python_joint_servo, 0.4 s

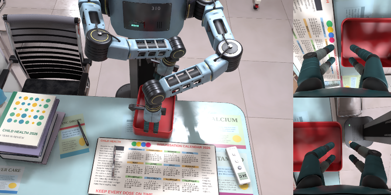R joints 93 -9 -103 102 -83 90 115, 255 64 102, -2 -26 -96, -100 8 0, 35, tips 19 -26 131, 19 26 131, -19 26 131, -19 -26 131. L joints 88 20 -97 85 -92 83 -119, 491 44 102, 0 0 -100, -100 8 0, 36, tips 19 26 131, 19 -26 131, -19 -26 131, -19 26 131. Torso joints 652. Camera 1084 36 1111, -59 -2 -81, -5 100 2
right.servo_j([1.628, -0.161, -1.795, 1.783, -1.454, 1.575, 2.007])
right.gripper.move(0.035)
right.move_thumb(0.019, -0.026, 0.131)
right.move_index(0.019, 0.026, 0.131)
right.move_middle(-0.019, 0.026, 0.131)
right.move_ring(-0.019, -0.026, 0.131)
left.servo_j([1.530, 0.354, -1.685, 1.492, -1.604, 1.442, -2.080])
left.gripper.move(0.036)
left.move_thumb(0.019, 0.026, 0.131)
left.move_index(0.019, -0.026, 0.131)
left.move_middle(-0.019, -0.026, 0.131)
left.move_ring(-0.019, 0.026, 0.131)
torso.move(0.652)

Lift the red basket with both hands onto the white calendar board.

right.servo_j([1.599, -0.178, -1.835, 1.757, -1.483, 1.545, 2.001])
right.gripper.move(0.027)
right.move_thumb(0.019, -0.021, 0.131)
right.move_index(0.019, 0.022, 0.131)
right.move_middle(-0.019, 0.022, 0.131)
right.move_ring(-0.019, -0.022, 0.131)
left.servo_j([1.501, 0.353, -1.703, 1.479, -1.627, 1.411, -2.085])
left.gripper.move(0.025)
left.move_thumb(0.019, 0.021, 0.131)
left.move_index(0.019, -0.020, 0.131)
left.move_middle(-0.019, -0.020, 0.131)
left.move_ring(-0.019, 0.020, 0.131)
